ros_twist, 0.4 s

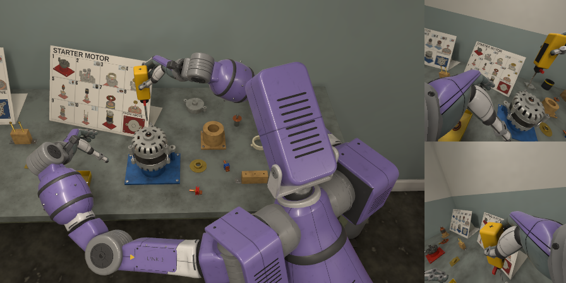R 686 82 366, 33 63 -70, 94 -30 17, 34, tips 24 29 126, 20 80 127, 3 76 128, -13 72 124. L 638 280 240, -10 -70 -71, -99 14 0, 96, tips 15 13 123, 21 -105 124, 4 -107 125, -13 -107 122. Base. Camera -218 508 1151, 54 -42 -73, -60 -80 2

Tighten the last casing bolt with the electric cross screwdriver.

right_twist: {linear: {x: 0.013, y: -0.027, z: -0.019}, angular: {x: 0.00, y: 0.00, z: -0.04}}
right_gripper: {position: 0.020}
right_thumb: {thumb_x: 0.000, thumb_y: 0.000, thumb_z: 0.000}
right_index: {index_x: 0.000, index_y: 0.000, index_z: 0.000}
right_middle: {middle_x: 0.000, middle_y: 0.000, middle_z: 0.000}
right_ring: {ring_x: 0.000, ring_y: 0.000, ring_z: 0.000}
left_twist: {linear: {x: 0.000, y: 0.000, z: 0.000}, angular: {x: 0.00, y: 0.00, z: 0.00}}
left_gripper: {position: 0.096}
left_thumb: {thumb_x: 0.000, thumb_y: 0.000, thumb_z: 0.000}
left_index: {index_x: 0.000, index_y: 0.000, index_z: 0.000}
left_middle: {middle_x: 0.000, middle_y: 0.000, middle_z: 0.000}
left_ring: {ring_x: 0.000, ring_y: 0.000, ring_z: 0.000}
cmd_vel: {linear: {x: 0.000, y: 0.000}, angular: {z: 0.000}}
